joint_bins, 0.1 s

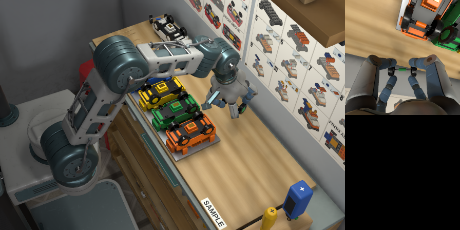R joints 84 -87 28 90 -7 43 -58, 584 -98 126, 32 11 -94, 34 91 22, 50, tips 0 -33 157, 35 0 157, 0 35 157, -35 0 157. Torso joints 548. Base. Camera 51 -813 1135, 26 57 -78, 91 -42 0

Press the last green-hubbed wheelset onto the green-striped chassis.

128 119 115 137 136 138 139 55 128 128 128 128 128 128 128 128 128 128 128 128 128 128 128 128
